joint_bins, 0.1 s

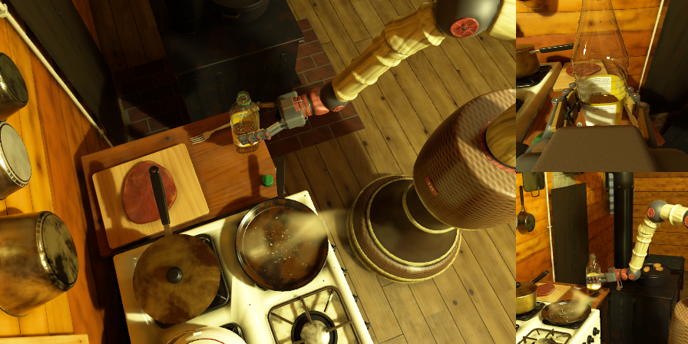R joints 35 25 52 82 -33 -58 12, 716 -327 86, 96 -12 -25, -12 -99 0, 74. Torso joints 303. Camera 861 211 1081, -13 -36 -92, -94 34 0

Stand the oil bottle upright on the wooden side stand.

128 128 128 128 128 128 128 193 128
